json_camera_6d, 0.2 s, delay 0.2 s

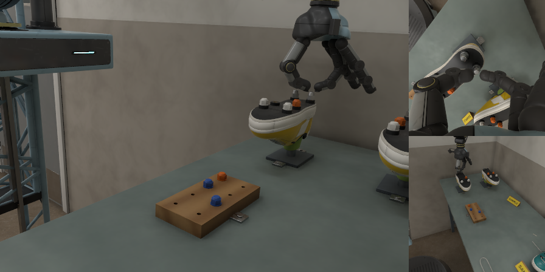R 245 -106 783, -5 95 30, 99 0 16, 10, tips 0 -18 158, 30 124 158, 0 15 161, -30 124 158. Camera 1083, 6 -95 -30
{"arm": {"position": [0.245, -0.106, 0.783], "rotation": [-0.154, -0.300, 0.941, 0.987, 0.004, 0.163], "gripper": 0.010, "thumb": [0.000, -0.018, 0.158], "index": [0.030, 0.124, 0.158], "middle": [0.000, 0.015, 0.161], "ring": [-0.030, 0.124, 0.158]}}

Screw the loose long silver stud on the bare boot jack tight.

{"arm": {"position": [0.244, -0.105, 0.783], "rotation": [-0.818, -0.211, 0.535, 0.572, -0.213, 0.792], "gripper": 0.010, "thumb": [0.000, -0.018, 0.158], "index": [0.030, 0.124, 0.157], "middle": [0.000, 0.015, 0.161], "ring": [-0.030, 0.124, 0.157]}}
